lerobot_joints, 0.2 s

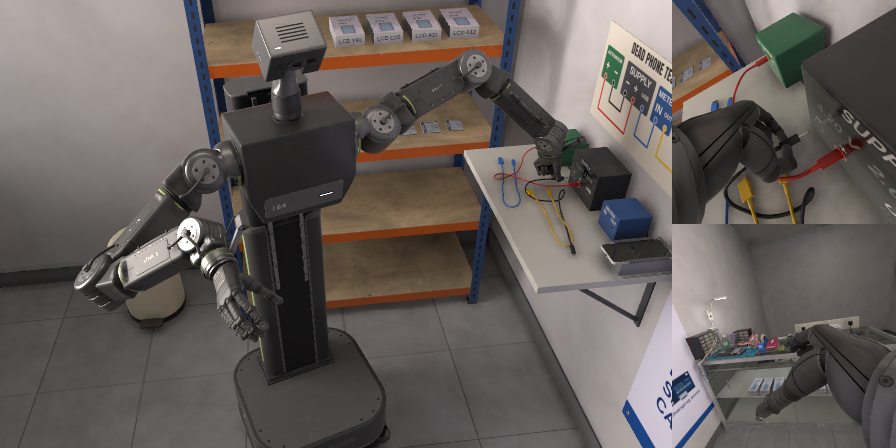R joints 31 57 -15 138 31 -67 98, 518 -205 296, 60 61 -52, 80 -52 30, 81, tips 13 -10 103, 18 89 104, 3 90 105, -11 90 102, -24 88 86. L joints 46 113 -98 76 88 -49 141, 100 785 27, 32 21 -92, 91 -33 24, 1, tips 15 -29 90, 16 -46 92, 6 -38 53, -9 -35 47, -18 -35 43. Torso joints 714. Base. Camera 1234 -362 1026, -74 29 -60, 39 92 -4
{"right_j1.pos": 30.9, "right_j2.pos": 57.0, "right_j3.pos": -14.6, "right_j4.pos": 137.6, "right_j5.pos": 31.3, "right_j6.pos": -66.5, "right_j7.pos": 98.2, "right_grip.pos": 100, "right_thumb_x.pos": 12.5, "right_thumb_y.pos": -10.3, "right_thumb_z.pos": 103.3, "right_index_x.pos": 17.8, "right_index_y.pos": 89.0, "right_index_z.pos": 104.3, "right_middle_x.pos": 3.3, "right_middle_y.pos": 89.6, "right_middle_z.pos": 105.3, "right_ring_x.pos": -10.6, "right_ring_y.pos": 89.9, "right_ring_z.pos": 102.2, "right_little_x.pos": -23.6, "right_little_y.pos": 87.8, "right_little_z.pos": 85.8, "left_j1.pos": 46.5, "left_j2.pos": 112.9, "left_j3.pos": -98.0, "left_j4.pos": 75.8, "left_j5.pos": 87.7, "left_j6.pos": -49.5, "left_j7.pos": 141.2, "left_grip.pos": 1, "left_thumb_x.pos": 14.8, "left_thumb_y.pos": -28.7, "left_thumb_z.pos": 89.7, "left_index_x.pos": 15.6, "left_index_y.pos": -46.3, "left_index_z.pos": 91.8, "left_middle_x.pos": 5.6, "left_middle_y.pos": -37.8, "left_middle_z.pos": 52.6, "left_ring_x.pos": -8.9, "left_ring_y.pos": -35.4, "left_ring_z.pos": 47.1, "left_little_x.pos": -18.2, "left_little_y.pos": -34.6, "left_little_z.pos": 43.0, "t1.pos": 713.6, "forward.pos": 0.0, "left.pos": 0.0, "turn_left.pos": 0.0}

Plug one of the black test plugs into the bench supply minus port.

{"right_j1.pos": 30.9, "right_j2.pos": 57.0, "right_j3.pos": -14.6, "right_j4.pos": 137.6, "right_j5.pos": 31.3, "right_j6.pos": -66.5, "right_j7.pos": 98.2, "right_grip.pos": 100, "right_thumb_x.pos": 12.5, "right_thumb_y.pos": -10.3, "right_thumb_z.pos": 103.3, "right_index_x.pos": 17.8, "right_index_y.pos": 89.0, "right_index_z.pos": 104.3, "right_middle_x.pos": 3.3, "right_middle_y.pos": 89.6, "right_middle_z.pos": 105.3, "right_ring_x.pos": -10.6, "right_ring_y.pos": 89.9, "right_ring_z.pos": 102.2, "right_little_x.pos": -23.7, "right_little_y.pos": 87.8, "right_little_z.pos": 85.8, "left_j1.pos": 46.4, "left_j2.pos": 112.9, "left_j3.pos": -98.0, "left_j4.pos": 75.8, "left_j5.pos": 87.5, "left_j6.pos": -49.4, "left_j7.pos": 141.4, "left_grip.pos": 0, "left_thumb_x.pos": 15.9, "left_thumb_y.pos": -38.5, "left_thumb_z.pos": 84.7, "left_index_x.pos": 17.5, "left_index_y.pos": -36.5, "left_index_z.pos": 86.3, "left_middle_x.pos": 5.6, "left_middle_y.pos": -37.8, "left_middle_z.pos": 52.5, "left_ring_x.pos": -9.0, "left_ring_y.pos": -35.5, "left_ring_z.pos": 46.8, "left_little_x.pos": -17.7, "left_little_y.pos": -33.8, "left_little_z.pos": 43.5, "t1.pos": 713.6, "forward.pos": 0.0, "left.pos": 0.0, "turn_left.pos": 0.0}
